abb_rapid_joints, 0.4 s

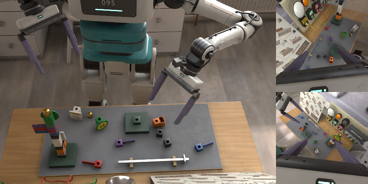R joints 101 59 -63 130 102 -85 32, 388 -134 404, 39 39 -84, 70 -71 0, 128. L joints 19 73 -18 132 78 -67 2, 420 229 215, 40 -41 -82, -71 -70 0, 128. Torso joints 388. Base. Camera 1087 169 1148, -62 -4 -78, -8 100 1
T_ROB_R: MoveAbsJ [101.4,59.0,-63.1,130.5,102.2,-84.7,31.7], vmax, fine, tool0;
T_ROB_R: g_MoveTo 128.0;
T_ROB_L: MoveAbsJ [19.4,73.0,-18.4,132.4,78.4,-67.0,1.6], vmax, fine, tool0;
T_ROB_L: g_MoveTo 128.0;
Set_torso [388.1];
Set_base [0.0,0.0,0.0];

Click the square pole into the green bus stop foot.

T_ROB_R: MoveAbsJ [101.6,58.5,-63.2,130.4,102.1,-84.9,32.0], vmax, fine, tool0;
T_ROB_L: MoveAbsJ [18.9,73.4,-18.1,132.4,78.5,-66.5,1.5], vmax, fine, tool0;
Set_base [3.3,0.0,-8.2];
